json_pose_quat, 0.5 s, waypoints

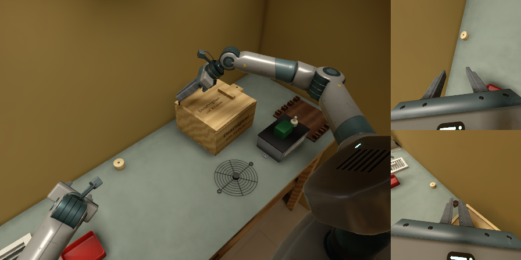R 798 -241 241, 49 55 -68, 66 -74 -12, 16. L 703 268 184, 68 -19 -70, -71 -37 -60, 63. Base. Camera 84 285 989, 52 -44 -73, -66 -75 -2
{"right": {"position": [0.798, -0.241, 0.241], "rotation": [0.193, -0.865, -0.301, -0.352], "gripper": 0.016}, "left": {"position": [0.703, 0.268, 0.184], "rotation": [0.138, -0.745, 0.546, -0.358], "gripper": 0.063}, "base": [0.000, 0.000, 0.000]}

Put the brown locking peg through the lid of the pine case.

{"right": {"position": [0.763, -0.443, 0.261], "rotation": [0.159, -0.870, -0.290, -0.366], "gripper": 0.000}, "left": {"position": [0.703, 0.267, 0.184]}}
